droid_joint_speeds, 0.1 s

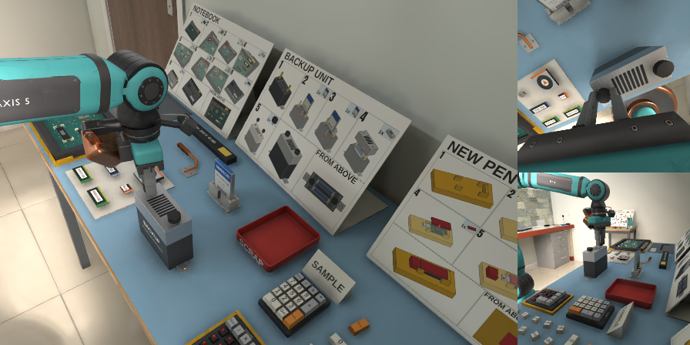R joints 11 -4 107 0 77 -156, 599 -108 132, 0 0 -100, -58 -82 0, 23. Camera 186 -557 651, 70 35 -63, 50 -86 8

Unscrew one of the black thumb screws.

[0.00, 0.00, 0.00, 0.00, 0.00, 2.01, 0.69]
